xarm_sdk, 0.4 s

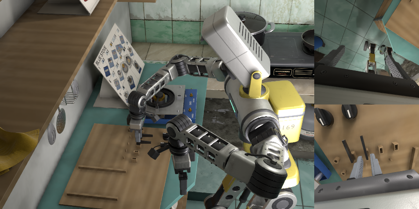R 455 -242 71, 4 0 -100, 28 96 1, 20. L 340 250 321, 0 0 -100, 0 -100 0, 110. Base. Camera 467 1188 1338, -6 -79 -61, -99 11 -5
right.set_servo_cartesian([454.8, -242.1, 71.4, 179.6, 2.2, 163.9])
right.set_gripper_position(155)
left.set_servo_cartesian([340.0, 249.6, 321.2, 180.0, 0.0, 0.1])
left.set_gripper_position(850)
base.move(0.0, 0.0, 0.0)

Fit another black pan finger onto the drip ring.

right.set_servo_cartesian([453.9, -242.3, 44.4, 179.6, 2.2, 163.9])
left.set_servo_cartesian([340.0, 249.6, 321.4, 180.0, -0.1, 0.1])
base.move(-0.1, 0.0, 0.0)
